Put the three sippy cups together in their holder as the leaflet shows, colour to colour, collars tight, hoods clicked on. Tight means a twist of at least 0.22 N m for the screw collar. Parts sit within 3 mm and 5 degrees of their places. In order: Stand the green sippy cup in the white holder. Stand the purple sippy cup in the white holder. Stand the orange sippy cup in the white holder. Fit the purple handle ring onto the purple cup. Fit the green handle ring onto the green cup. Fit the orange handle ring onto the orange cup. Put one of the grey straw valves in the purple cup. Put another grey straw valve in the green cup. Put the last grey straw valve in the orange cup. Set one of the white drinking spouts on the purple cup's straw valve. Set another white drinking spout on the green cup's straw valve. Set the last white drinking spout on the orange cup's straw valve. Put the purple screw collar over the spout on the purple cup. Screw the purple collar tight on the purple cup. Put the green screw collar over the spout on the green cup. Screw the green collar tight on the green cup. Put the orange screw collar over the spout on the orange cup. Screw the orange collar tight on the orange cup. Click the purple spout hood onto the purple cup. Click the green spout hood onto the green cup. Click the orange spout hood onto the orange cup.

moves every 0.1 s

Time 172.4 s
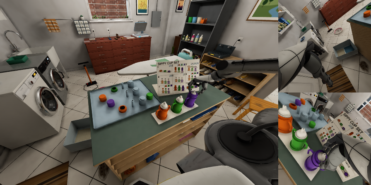C540 R602608382501600501424500565046t514520634i526581636m507582635r489544571e635520289 L341583253500600500545500411104t509510633i525388635m506387635r489387631e365580157 E473540

R500499499499456500500
R499498500499456501500
R499499500499462501500
R500499499499478500500
R501499497498492499500
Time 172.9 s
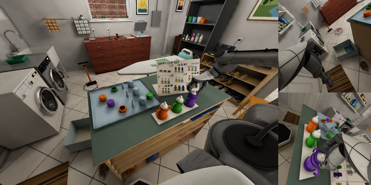C540 R601608382499600501400499510046t514520634i526581636m507582635r489544571e631524303 L341583253500600499545500411104t509510633i525388635m506387635r489387631e365580157 E473540

hold
hold
R500500499500500500500
R500500500
R500504499
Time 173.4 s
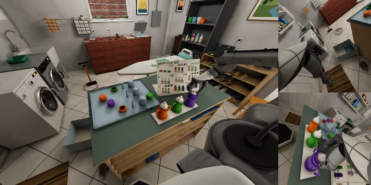C540 R601608382499600500400499509046t514520634i526581636m507582635r489544571e631524304 L341583253500600499545500411104t509510633i525388635m506387635r489387631e365580157 E473540

R501510498
R501512497500502500500
R500509498500505500500
R501508498500513499500m500500501
R502508499499525499500i500501500m500500502
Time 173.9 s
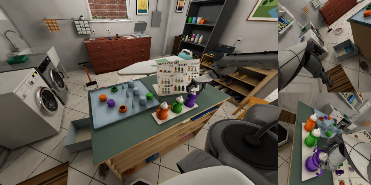C540 R601611382499600501403499523047t513518634i526581636m507581633r489544571e632524303 L341583253500600500545500411104t509510633i525388635m506387635r489387631e366580158 E473540

R503508498499534499500t500505500i500498500m500501502e510497473
R503509498499540499500t501509499i500495499m500499501r500500498e510496470
R503509498499541499500t501514498i499492499m500496501r500500497
R503508498499533500500t501514498m500495501r500500497
R502508498500525500500t501513498r500500497
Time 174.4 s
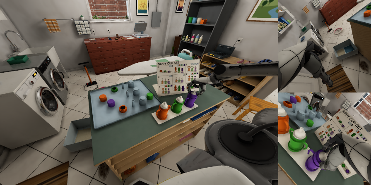C540 R602611383499600501437499578045t514520634i526580635m507583634r489544568e635521290 L341583253500600500545500411104t509510633i525388635m506387635r489387631e366580158 E473540

R502508498499522499500t501511499i499494499m500495501r500500497
R502508498499522499500t500508499i500495499m500497501r500500497
R502508498499522500500t500506499i500496499m500498501r500500497
R501508497498523500500t500504500i500497500m500499501r500501497
R501509498498526500500t500503500i499498500
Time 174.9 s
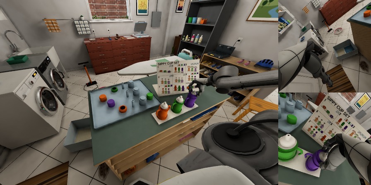C540 R601611382501600501474499597045t514520634i526580635m507582633r489544563e634516287 L341583253500600500545500411104t509510633i525388635m506387635r489387631e366580158 E473540

R501509498499528500500t500503500r500501500e506515499
R502508498499531500500t500502500m500500502r500500502e504514503
R502508498499541501500r500500503
R501509499498549501500i500498500
R501509499498553500500r500500502
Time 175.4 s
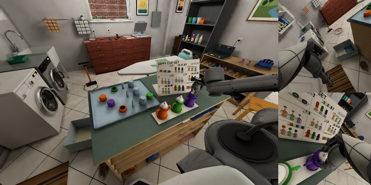C540 R601611383500600502545498589045t514520634i526581635m507582634r489545566e635521290 L341583253500600500545500411104t509510633i525388635m506387635r489387631e365580158 E473540

R501509499498552500500
R501508498498545500500t500501500r500499502
R501507498498535500500i500499500m500500501r500500501
R501503498498519500500t500501500i500499500r500500499
R501498498t500499500i500501500m500501500
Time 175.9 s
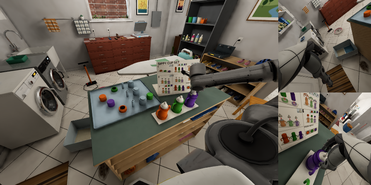C540 R601611382501600501588498547046t514520634i526581636m507583634r489544567e631525305 L341583253500600499545500411104t509510633i525388635m506387635r489387631e366579157 E473540

R502493498498501501500
R501490498499496501500t500501500i500499500m500499500
R500493498500482500500
R500497499500467500500t500501500i499500500r500500503
R501499498500456501500m500499501r500499504e512494463
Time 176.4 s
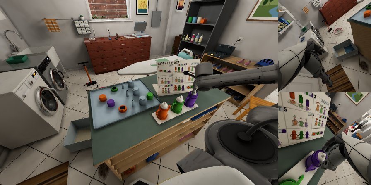C540 R601608382501600499568500574045t514520634i526581635m507582634r489544567e633523298 L341582253500600500545500411104t509510633i525388635m506387635r489387631e365580157 E473540

R501499498500449501500r500499504
R501500498501446501500r500499503
R501500498501449501500
R501499499501459501500r500500501
R501498499501468501500
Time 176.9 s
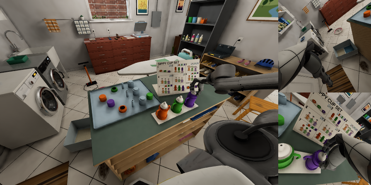C540 R601609381501600500487500599045t514520634i525581635m507581635r489543571e635519284 L341583253500600500545500411104t509510633i525388635m506387635r489387631e365580157 E473540

R501498499500472501500
R502498499500473501500
R501499500500474501500
R500499500500475500500e504512505
R499499499500475500500
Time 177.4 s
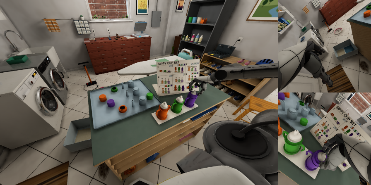C540 R602609382501600501442500581045t514520634i525581635m507581635r489543571e635517286 L341583253500600500545500411104t509510633i525388635m506387635r489387631e365580157 E473540

R500499498499473500500
R501500498499466500500
R500500499499458501500
R499499499499456501500
R499499499499459500500
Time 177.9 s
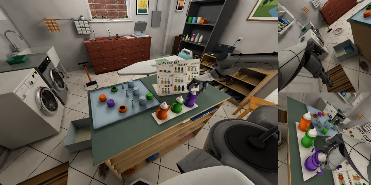C540 R601609381500600502403499526045t514520634i525581635m507581635r489543571e633524297 L341583253500600500545500411104t509510633i525388635m506387635r489387631e365580157 E473540

R500499499499473500500
R500499498498489500500
R501499497
hold
hold
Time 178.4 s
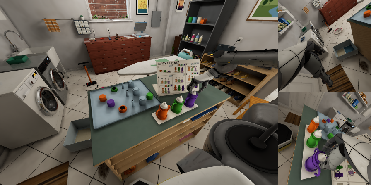C540 R602608381499600500400499509045t514520634i525581635m507581635r489543571e631524304 L341583253500600500545500411104t509510633i525388635m506387635r489387631e365580157 E473540

hold
hold
R500500499
hold
R501500499
hold
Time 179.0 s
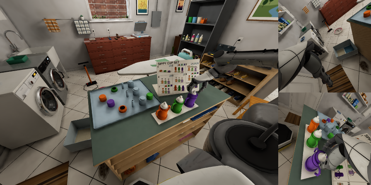C540 R602609381500600500400500510045t514520634i525581635m507581635r489543571e631525304 L341583253500600500545500411104t509510633i525388635m506387635r489387631e365580157 E473540

hold
R500507500
R501513500
R501511500500502500500
R501509499500507499500
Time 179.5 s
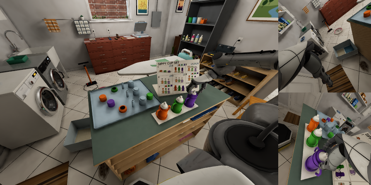C540 R602612382499600500401499512047t513518634i525581635m507581633r489543571e631525306 L341583253500600500545500411104t509510633i525388635m506387635r489387631e366580158 E473540

R502509499500519499500m499501502
R503509499500531499500i501501500
R503509498499538499500m499502503
R504510498499541499500t500505499i500498500m500502502
R503509499499538500500t501509499i500495500m500499502r500501498
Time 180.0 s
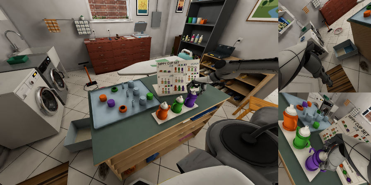C540 R602612383500600501426500567047t513519634i526582635m507582633r489543571e635522294 L341583253500600500545500411104t509510633i525388635m506387635r489387631e366580158 E473540

R502509499500530500500t501514498i499493499m500496501r500500497e501491486
R503509499500523499500t501514498i499492499r500500497e498490493
R503509499499521500500t501513498i499493499r500500497e496488498
R502509499499521500500t501512498i499494499r500500497e497492500
R501509499498522500500t501510499i499496500m500497501r500500497e501501498
